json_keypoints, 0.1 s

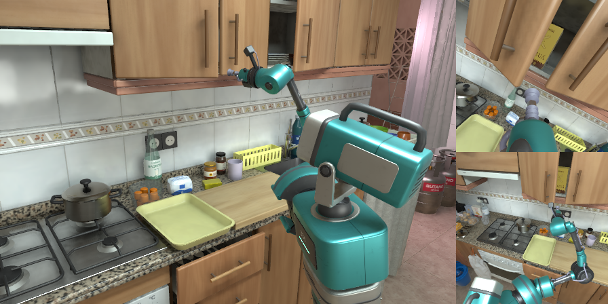R 176 -551 582, 68 -73 7, -60 -49 64, 40. Camera 321 641 679, -11 -95 -30, -99 12 1
{"arm": {"points": [95.0, -463.1, 573.8, 194.1, -536.3, 563.0, 158.4, -565.7, 601.2]}}

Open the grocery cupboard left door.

{"arm": {"points": [97.9, -499.3, 579.7, 206.2, -558.4, 571.1, 174.3, -592.0, 609.2]}}
